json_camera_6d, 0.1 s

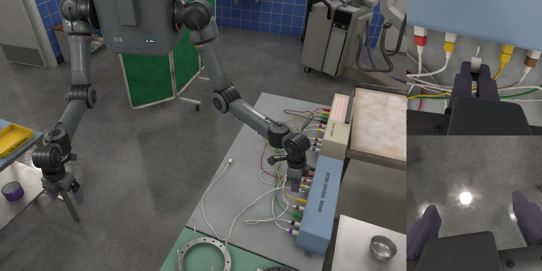R -494 229 1141, 3 76 64, -98 -10 16, 94. L 352 197 1196, 15 79 59, -40 60 -69, 11. Base. Camera 996, -3 -76 -65
{"right": {"position": [-0.494, 0.229, 1.141], "rotation": [-0.189, 0.638, -0.747, -0.981, -0.098, 0.165], "gripper": 0.094}, "left": {"position": [0.352, 0.197, 1.196], "rotation": [0.904, 0.133, -0.406, -0.400, 0.598, -0.695], "gripper": 0.011}, "base": [0.000, 0.000, 0.000]}

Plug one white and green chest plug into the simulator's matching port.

{"right": {"position": [-0.494, 0.229, 1.141], "rotation": [-0.189, 0.638, -0.746, -0.981, -0.099, 0.165], "gripper": 0.094}, "left": {"position": [0.359, 0.207, 1.200], "rotation": [0.897, 0.140, -0.420, -0.416, 0.592, -0.690], "gripper": 0.000}, "base": [0.000, 0.000, 0.000]}
